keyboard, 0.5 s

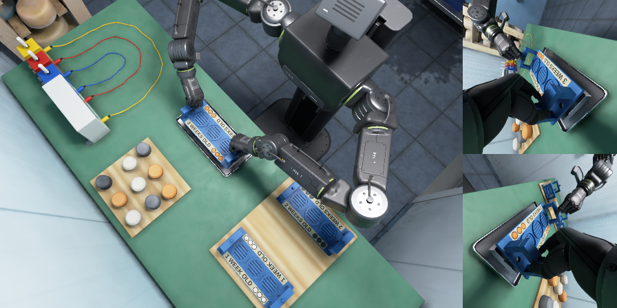R -135 1017 475, -31 91 -28, 67 -1 -75, 9, tips 13 24 104, 13 54 105, 5 38 52, -9 36 47, -18 35 42. L 27 1016 293, -31 91 -28, 66 0 -75, 9, tips 13 -24 104, 13 -54 105, 6 -38 53, -9 -36 47, -19 -35 42. Base. Camera 1123, 1 96 27, 100 -1 0

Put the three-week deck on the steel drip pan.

R> f17 x9 L> f17 x9
